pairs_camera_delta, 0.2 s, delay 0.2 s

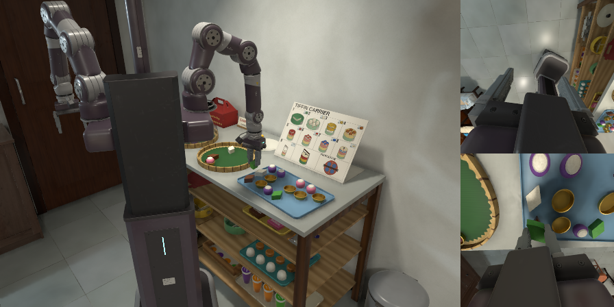R 109 38 1536, 3 91 42, 77 25 -59, 30. L -703 -115 1502, 3 90 43, 90 -21 38, 94. Base. Camera 790, -3 -90 -43

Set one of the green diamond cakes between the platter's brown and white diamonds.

R: position x=-53 y=-36 z=+80 rotation rx=-0.1 ry=-16.2 rz=-7.1 grip=-1 | L: position x=+0 y=+0 z=+0 rotation rx=+0.0 ry=+0.0 rz=-0.1
